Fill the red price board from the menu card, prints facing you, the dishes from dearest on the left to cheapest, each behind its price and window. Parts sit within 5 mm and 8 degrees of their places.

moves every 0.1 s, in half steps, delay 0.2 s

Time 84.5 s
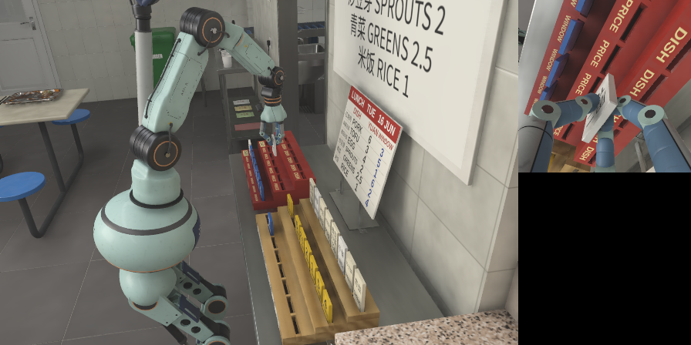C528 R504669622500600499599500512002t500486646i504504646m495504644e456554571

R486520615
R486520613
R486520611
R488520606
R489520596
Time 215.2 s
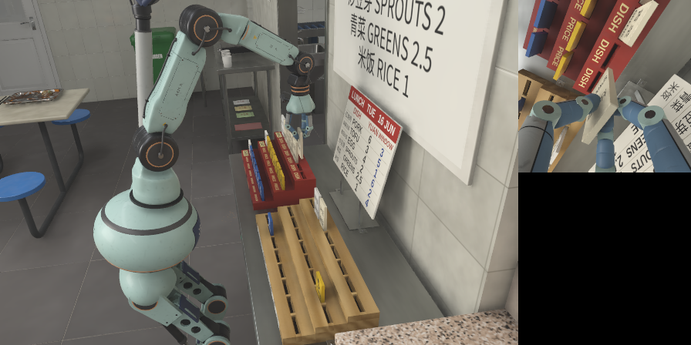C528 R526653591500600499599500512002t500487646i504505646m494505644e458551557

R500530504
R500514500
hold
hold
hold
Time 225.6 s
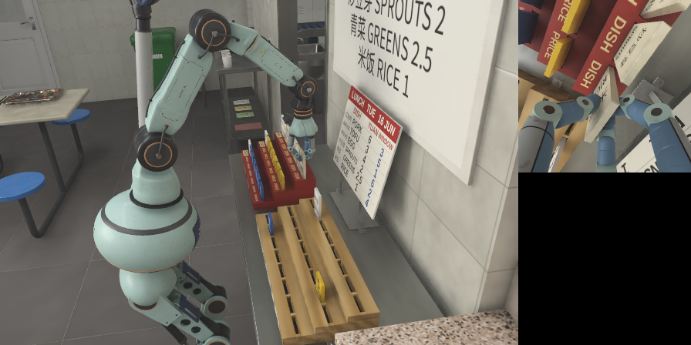C528 R528667578500600500599500512002t500488646i506506643m496505646e462553554

R500510500
hold
hold
R500500500
hold
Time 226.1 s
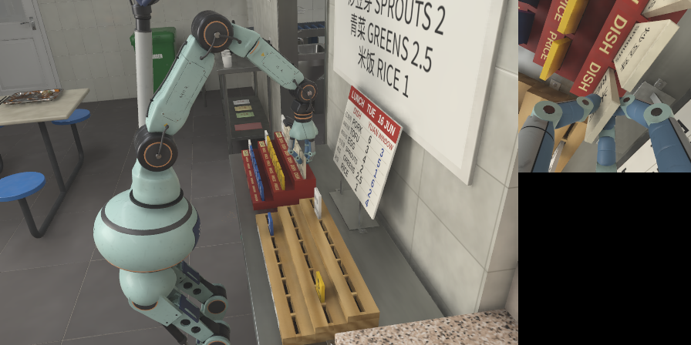C528 R528669578500600500599500512002t500488646i506506643m496505646e463553554

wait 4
Rt500515491i485490489m518487486
R500498500t500501499i498499499m502499499
R500496500t500498500i501501500m499501500
R500494500t500497500i503502500m497502500
R500486500t500492500i508504501m489506500
R500474500t500491500i508503502m488505500
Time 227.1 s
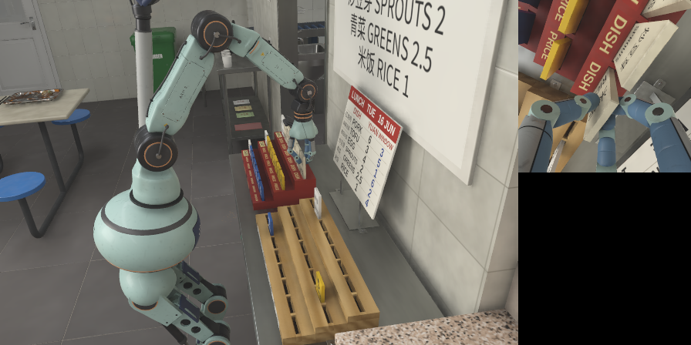C528 R528669578500600500599500512008t500484646i508507644m494507646e463553554

R498452498t500495500i508503502m490503500
R496434496t500496500i508503502m492502500
R481430483t500486500i516508501m484507500
R463434465t500476500i524513501m477513500
R446444450t500480500
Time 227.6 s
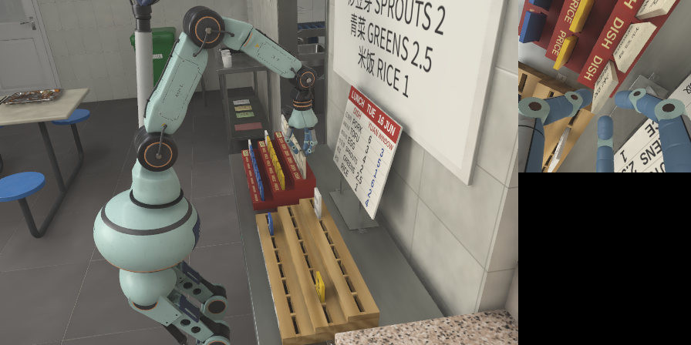C528 R526655576500600500599500512037t500472646i522513646m478513646e455548551

R438454442
R434460438
R434462438m498501500
R434462438
R436464440
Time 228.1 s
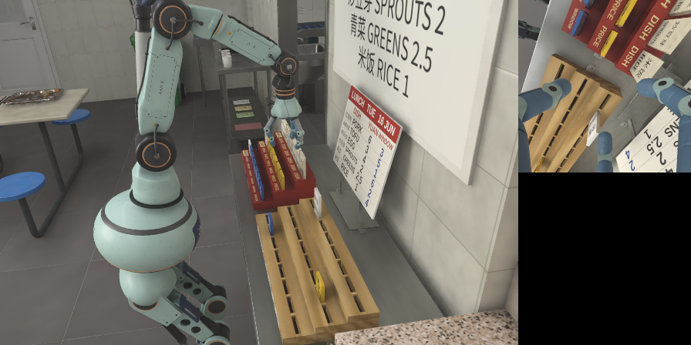C528 R510642561500600501599499512079t500452646i541524647m459524646e434540543

R446470448
R459476459
R471484473
R481490485
R492496492
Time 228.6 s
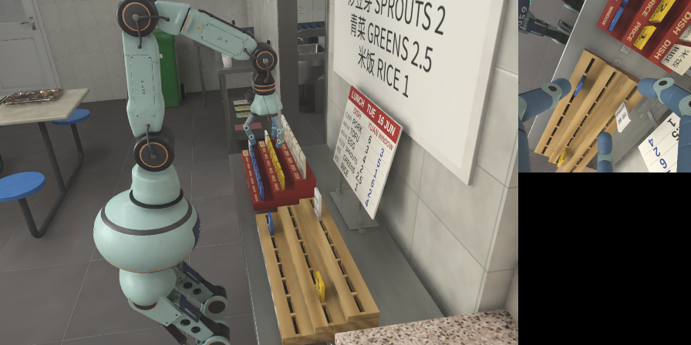C528 R497635549500600501599500512079t500452646i541524647m459524646e417538540

hold
hold
hold
hold
hold
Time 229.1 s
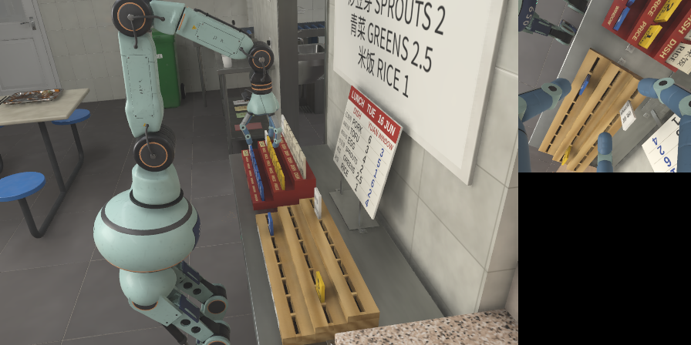C528 R496634548500600500599500512079t500452646i541524647m459524646e416538540

hold
hold
hold
hold
hold
